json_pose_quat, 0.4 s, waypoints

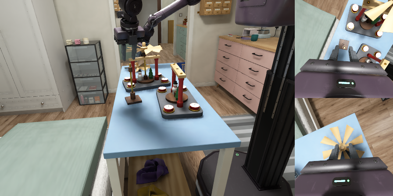R 591 -608 904, 43 -15 -89, -32 -95 1, 32. L 629 -55 1034, 12 -32 -94, -94 -35 0, 32. Base. Camera 595 684 1193, -5 -90 -44, -100 7 -4
{"right": {"position": [0.591, -0.608, 0.904], "rotation": [0.043, 0.960, -0.156, 0.230], "gripper": 0.032}, "left": {"position": [0.629, -0.055, 1.034], "rotation": [0.098, 0.810, -0.561, 0.141], "gripper": 0.032}, "base": [0.000, 0.000, 0.000]}

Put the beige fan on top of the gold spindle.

{"right": {"position": [0.592, -0.606, 0.903], "rotation": [0.041, 0.960, -0.155, 0.230]}, "left": {"position": [0.627, -0.058, 0.983], "rotation": [0.098, 0.811, -0.560, 0.141]}}
